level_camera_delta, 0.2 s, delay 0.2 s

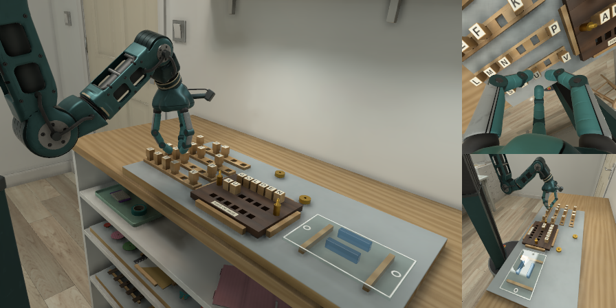R -114 301 772, 12 99 -12, -26 -8 -96, 25, tips 0 -20 153, 18 10 153, -18 10 153. Base. Camera 402, 2 37 93, 100 -6 0

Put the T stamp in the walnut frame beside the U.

R465520526500500500501i500501500m500500500 B500500500
